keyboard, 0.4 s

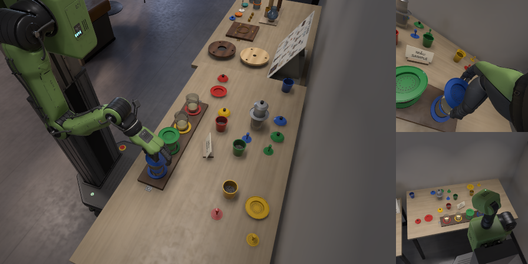R -148 770 524, 2 100 -1, 88 -3 -48, 80, tips 15 -2 124, 24 94 126, 7 93 125, -10 40 63. Base. Camera 900, 0 77 64, 100 0 0

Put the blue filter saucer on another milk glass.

> a13 w6 x15
